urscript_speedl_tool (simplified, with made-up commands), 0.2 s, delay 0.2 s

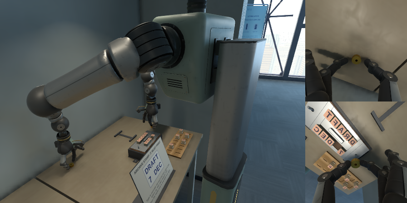R -16 522 917, 1 100 0, -44 0 90, 20, tips 0 -21 144, 23 77 145, 0 16 144, -23 78 145. L -449 618 707, 0 100 1, -6 1 -100, 39, tips 0 30 145, 23 -102 130, 0 -28 146, -23 -102 130. Base. Camera 1423, -1 37 93, 100 3 0

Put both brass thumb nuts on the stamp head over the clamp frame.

right: speedl(in_tool([0.000, 0.000, 0.000, 0.00, 0.00, 0.00]), a=5)
right: rq_move(244)
right: set_thumb([0.000, 0.000, 0.000])
right: set_index([0.000, 0.000, 0.000])
right: set_middle([0.000, 0.000, 0.000])
right: set_ring([0.000, 0.000, 0.000])
left: speedl(in_tool([0.001, 0.001, 0.008, 0.00, 0.00, 0.00]), a=5)
left: rq_move(176)
left: set_thumb([0.000, 0.000, 0.000])
left: set_index([0.000, 0.000, 0.000])
left: set_middle([0.000, 0.000, 0.000])
left: set_ring([0.000, 0.000, 0.000])
set_base([0.000, 0.000, 0.00])
